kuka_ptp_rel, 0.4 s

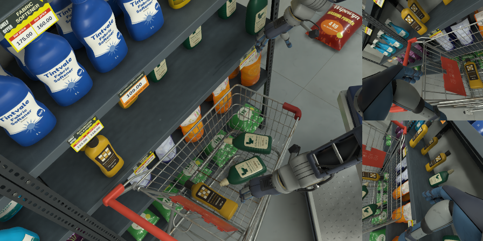R joints 26 1 -17 135 60 29 -94, 520 -322 1121, 0 0 -100, 100 0 0, 81, tips 13 -10 103, 18 89 104, 3 90 105, -11 90 102. L joints 17 15 16 136 16 -8 -20, 623 139 1045, 0 0 -100, -100 0 0, 81, tips 13 10 103, 18 -89 104, 3 -89 105, -11 -90 102. Torso joints 614. Camera 708 463 2085, 12 -49 -87, -99 3 -15

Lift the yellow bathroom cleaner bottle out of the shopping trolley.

R: PTP_REL {A1 0.54, A2 -0.08, A3 0.59, A4 -0.06, A5 -0.23, A6 0.02, A7 0.29}
L: PTP_REL {A1 -0.05, A2 -0.18, A3 -0.15, A4 -0.12, A5 -0.32, A6 0.31, A7 0.29}
SET_torso({t1 -36.7})
